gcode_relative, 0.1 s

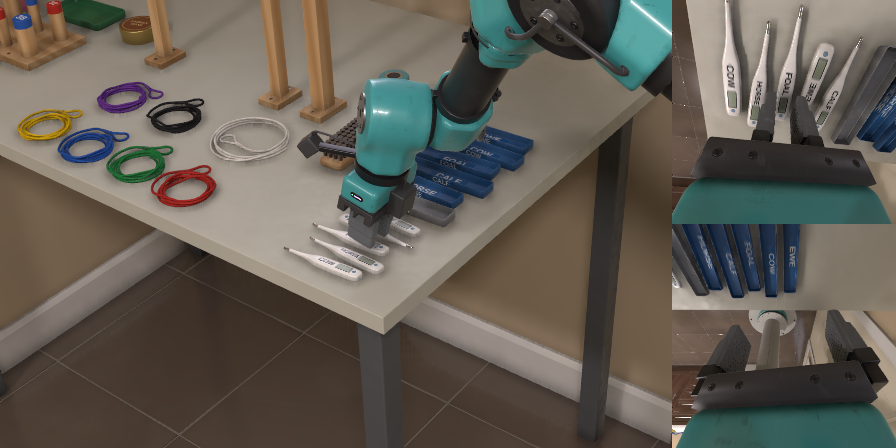R 644 -248 194, 0 0 -100, 0 -100 0, 94. L 717 55 34, 25 -4 -97, -15 -99 1, 21. Camera 130 1108 869, 43 -71 -56, -88 -48 -7

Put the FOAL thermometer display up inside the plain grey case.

T2 G91 G1 X-0.2 Y0.1 Z-3.4
